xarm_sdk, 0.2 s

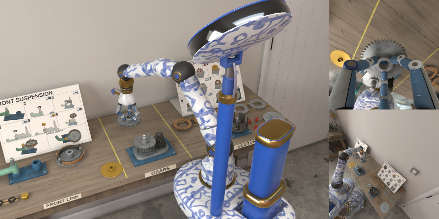R 576 71 149, 2 0 -100, -31 -95 0, 34, tips 0 -24 146, 21 13 146, -22 13 145. Base. Camera -603 923 1162, 61 -56 -56, -69 -72 -2
arm.set_servo_cartesian([575.6, 71.0, 149.1, -179.7, -0.8, -18.0])
arm.set_gripper_position(202)
arm.move_thumb(0.0, -24.0, 145.6)
arm.move_index(21.1, 12.5, 145.7)
arm.move_middle(-22.3, 13.4, 145.4)
base.move(0.0, 0.0, 0.0)

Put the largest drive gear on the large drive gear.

arm.set_servo_cartesian([526.6, 76.5, 163.9, -179.9, -0.5, -18.1])
arm.set_gripper_position(114)
arm.move_thumb(0.0, 6.1, 128.6)
arm.move_index(-13.9, -7.8, 119.5)
arm.move_middle(12.8, -7.6, 120.2)
